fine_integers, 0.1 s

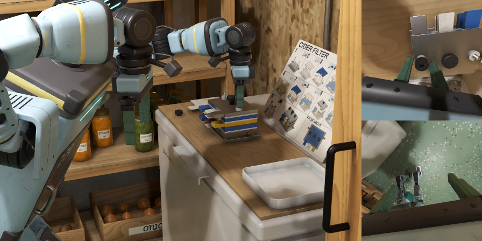R 355 -247 301, 0 0 -100, 0 -100 0, 110. L 508 420 135, -1 0 -100, -16 99 0, 37. Base. Camera 648 -1357 748, -17 92 -35, 98 17 -3
35457,-24709,30135,31414,-6,-14,11000,50750,41994,13462,2587,-31213,18,3667,0,0,0

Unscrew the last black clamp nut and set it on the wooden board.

35442,-24710,30198,31417,-8,2,11000,50744,41976,13483,-3553,-31118,-28,0,-1,12,1
